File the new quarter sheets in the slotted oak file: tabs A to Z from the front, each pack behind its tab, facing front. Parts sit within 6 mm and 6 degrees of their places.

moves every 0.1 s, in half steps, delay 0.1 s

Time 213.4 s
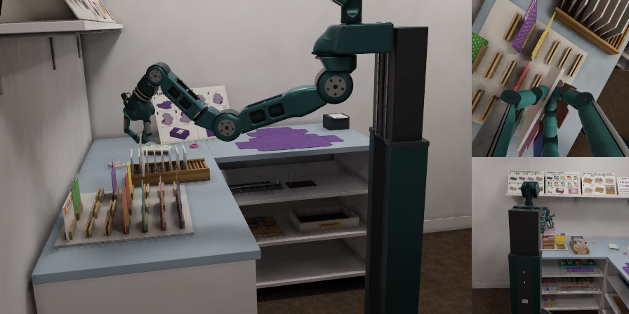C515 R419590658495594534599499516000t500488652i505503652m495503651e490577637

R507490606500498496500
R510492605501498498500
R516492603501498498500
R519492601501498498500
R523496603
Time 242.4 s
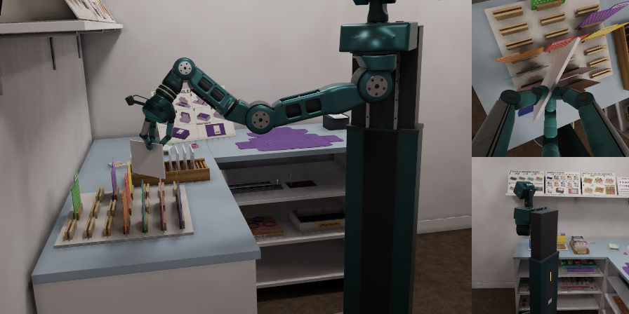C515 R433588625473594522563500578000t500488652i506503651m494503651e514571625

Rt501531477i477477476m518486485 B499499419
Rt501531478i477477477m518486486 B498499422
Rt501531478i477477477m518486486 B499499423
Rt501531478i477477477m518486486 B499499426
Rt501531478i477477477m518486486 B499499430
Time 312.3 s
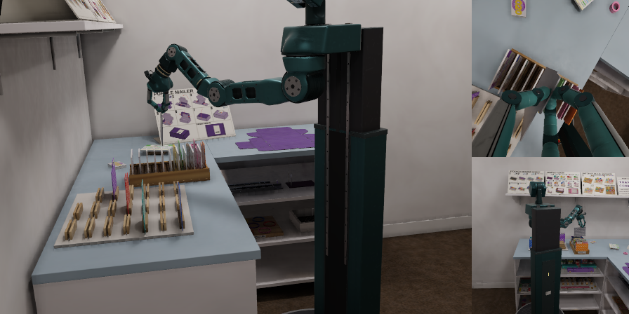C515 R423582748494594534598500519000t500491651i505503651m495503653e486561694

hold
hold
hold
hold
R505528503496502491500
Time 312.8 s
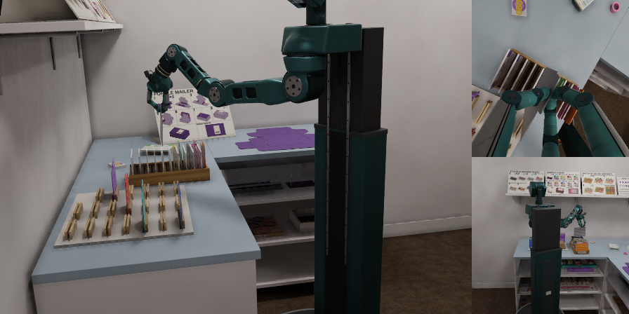C515 R422582747494594534598500519000t500491651i505503651m495503653e486561693

R506558506491502484500
R503578504493502487500
R501584503
R500584500
R500572500
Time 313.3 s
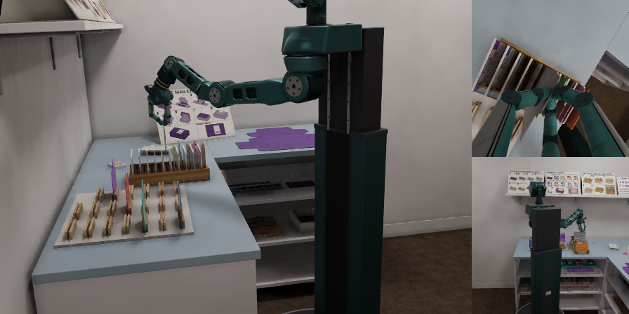C515 R424597748502595530598492517000t500491651i505503651m495503653e486563693

R501552498
R501534498
R500526500
R500526500
R502526501
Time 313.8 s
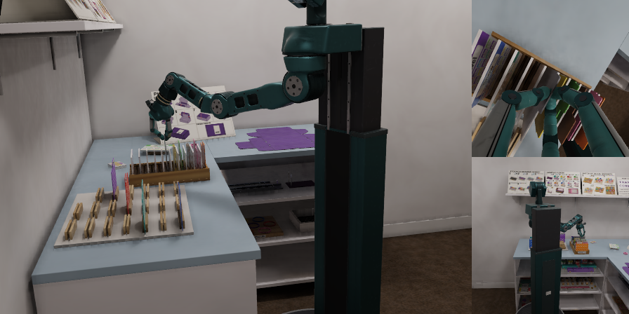C515 R424611748502595530598492517000t500491651i505503651m495503653e488572692

R500524500
R500514500
hold
hold
R500500500t500518489i476486481m527484478
R500502500t500506497i491495495m510494494
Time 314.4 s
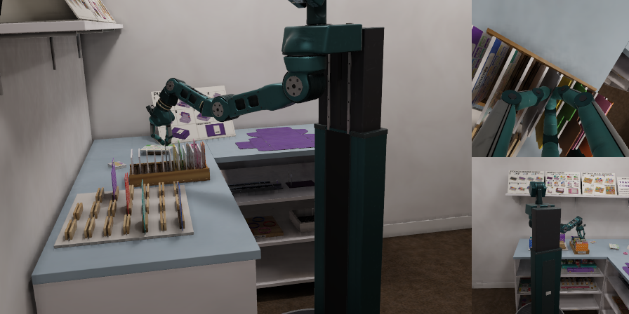C515 R424616748502595530598492517000t500491651i505503651m495503653e488574691

R500504500t500499500i501500500m499500500
Rt500499500
R501502498t500499499i501501499m499501499
R501496498t500499499i501501499m499501499
R499472497t500495500i505503500m495503500
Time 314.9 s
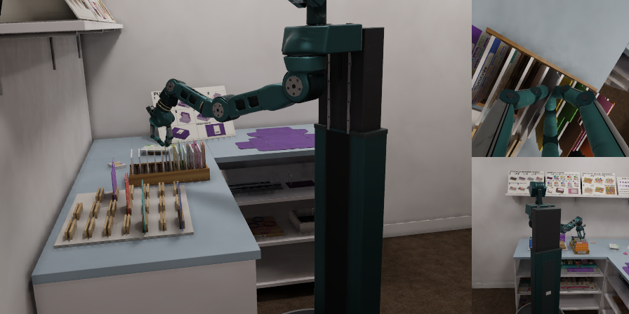C515 R424617748502595530598492517003t500487651i508505652m493504653e488574691

R492446489t500487501i511506501m487507500
R475450457501498498500t500485501i512507501m486508500
R461470425502496496500t500491501
R452484407t500498501i505503500
R452490402502498496500t500502500
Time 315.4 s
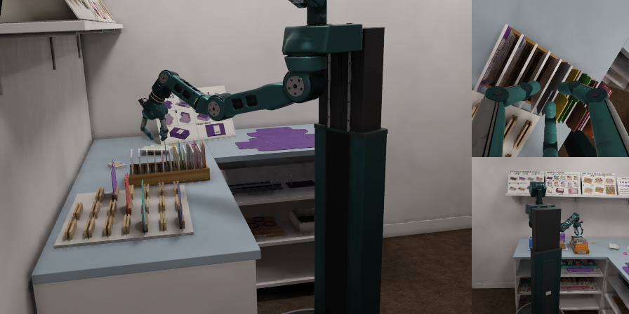C515 R417607737502595531598491519033t500473652i520511653m479512653e484572687

R458494403502498496500
R464494402504498497500
R467494399
R471496396502500501500
R475498397504500502500i501500500
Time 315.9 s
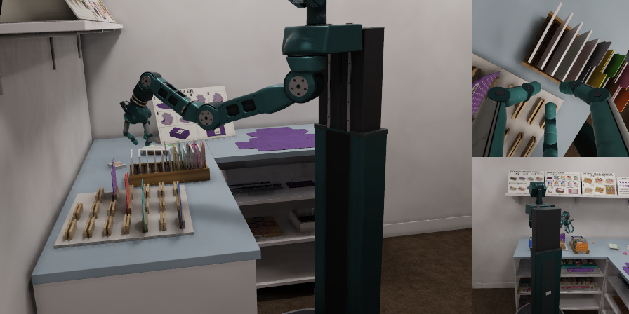C515 R407605710504594533597489520033t500475652i521512652m478513653e477577672

R480500397
R485500395502500501500
R490502395501502503500
R495502393500502504500
R498502393500502504500
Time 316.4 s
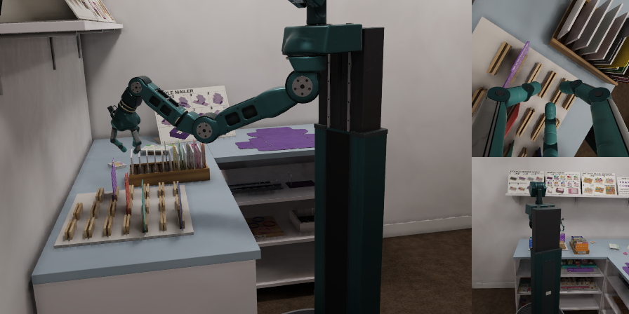C515 R402605681502594535598491519034t500475652i522513652m478513653e474584655

R504506394500502504500
R508506395500502504500
R514508397499502506500
R517506400499502506500
R518506415497502505500
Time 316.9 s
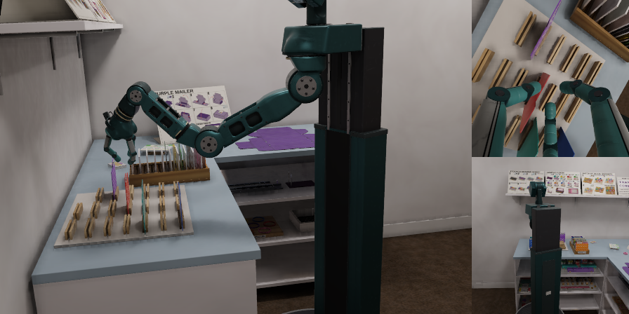C515 R404607653497594535598497518034t500475652i522513652m478513653e475591638

R515504433497502505500
R510504464
R504502488
hold
hold
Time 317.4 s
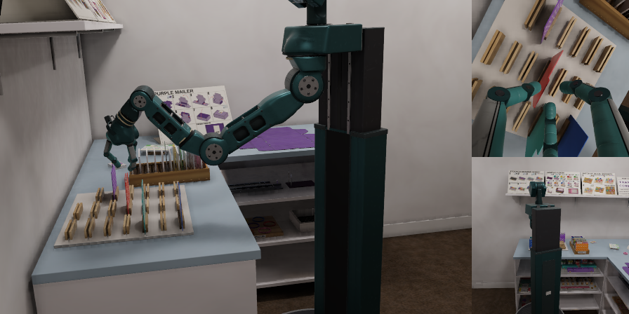C515 R407607641494594534599500517034t500475652i522513652m478513653e478595630

R502520501t500504500i496497500m505497500
R504540502
R502546501t500504500i496497500m505497499
R498536499t500504500i495497500m505497499
R498526499t500504500m505497500
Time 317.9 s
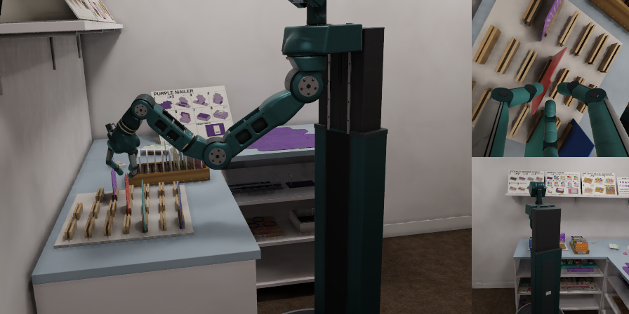C515 R407615641494594534599500517024t500479652i518510653m483510653e481599630

R498516499t500504500i495497500
R497508501t500504500i495497500m504498500
Rt500504501i495497500m505497500
R500502500t500504501i495497500m505497500
Rt500505500i495497500m505497500
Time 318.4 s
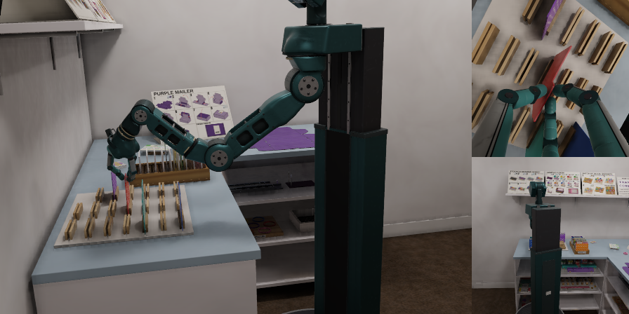C515 R407618641494594534599500517010t500485653i511506653m489506653e482601630

Rt500506500i495497500m505497500
Rt500506499i495497499m505497499
Rt500510495i487493492m513493492
Rt500519487i476486480m524486480
Rt500527481i468482470m532482470
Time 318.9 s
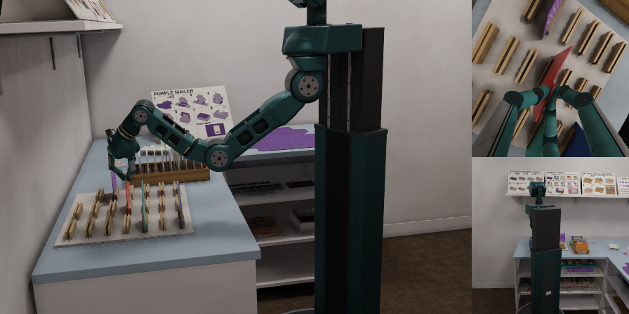C515 R407618641494594534599500517000t500490653i507504653m494504653e482601630

Rt500526482
hold
R500496500
R500478500
R500454500
R500426500
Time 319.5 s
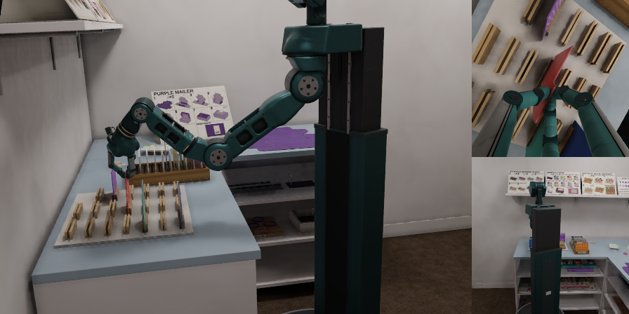C515 R407615641494594534599500517000t500491652i505503652m495503652e481600630

R500406500
R500394500500502500500
R500394504
R496406525501500498500
R491424552502498496500
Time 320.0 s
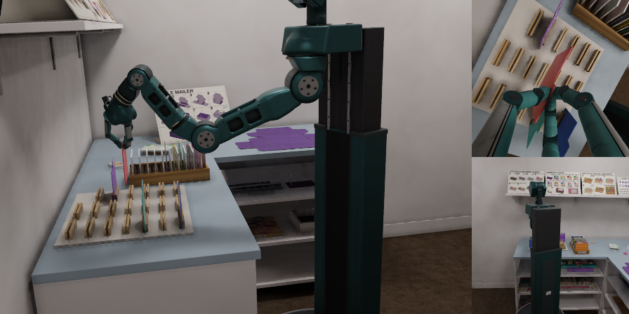C515 R407589642494594534599500516000t500491652i505503652m495503652e473585629

R489454580502498496500
R489478598502498496500
R491490606
R493492607501498498500
R500494606
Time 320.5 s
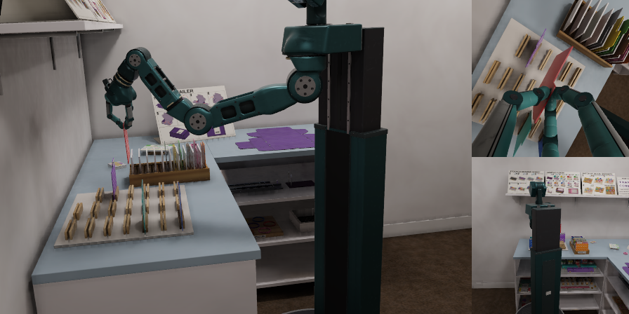C515 R404580666497594535598497518000t500491652i505503652m495503652e468574643

R505494607500498500500
R509496607
R512498606500498500500
R516502606
R521504606499500502500
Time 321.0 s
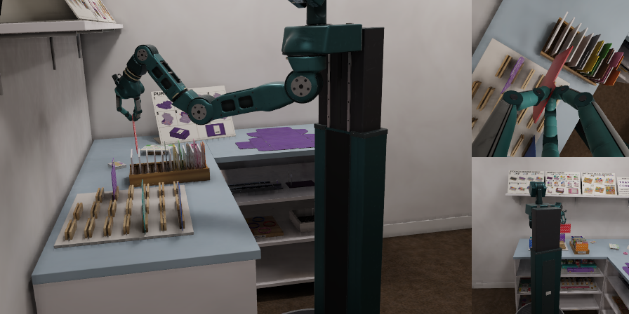C515 R406579695497594535598496519000t500491652i505503652m495503652e470570661

R526504604
R532504603499500502500
R535506600500500504500
R537508597500500504500
R534508581500502504500
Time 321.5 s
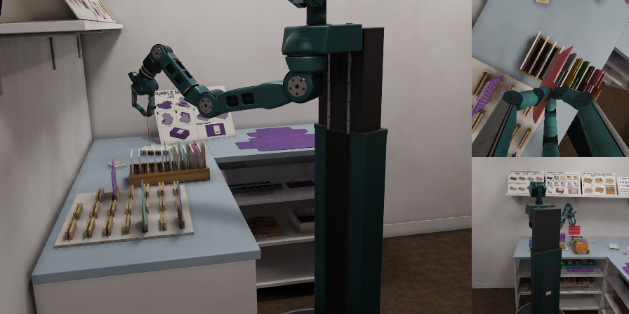C515 R414581723495594534598498519000t500491652i505503652m495503652e477568679

R528504562
R516502533
R505500512
R500500500
hold
